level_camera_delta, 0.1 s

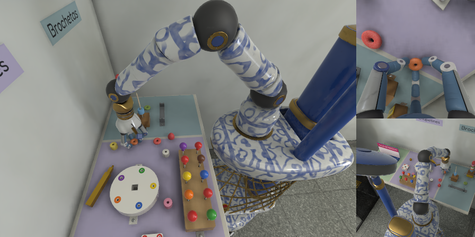R -184 560 424, 0 100 0, -99 0 -11, 30, tips 0 -23 147, 20 12 147, -19 11 147. Base. Camera 576, 0 71 70, 100 0 0

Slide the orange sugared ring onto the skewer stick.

R500500500500500500484t500505498i492495496m507496497 B500500500
